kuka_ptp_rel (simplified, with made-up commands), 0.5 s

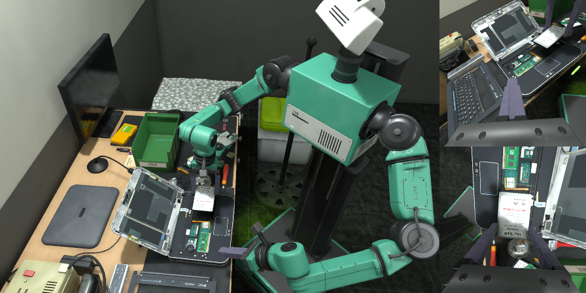R joints 5 43 -9 111 -133 100 -20, 375 -216 84, 5 5 -100, 67 -74 0, 69. L joints 37 44 -63 82 -70 36 -83, 492 11 104, 28 -77 -58, -96 -22 -17, 0. Torso joints 771. Camera 821 357 963, -49 -55 -68, -75 66 1

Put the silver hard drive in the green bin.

R: PTP_REL {A1 0.79, A2 1.86, A3 0.34, A4 0.91, A5 2.27, A6 0.85, A7 0.80}
R: GRIP(56.5)
L: PTP_REL {A1 0.01, A2 0.05, A3 -0.01, A4 0.09, A5 -0.03, A6 -0.03, A7 0.06}
L: GRIP(0.2)
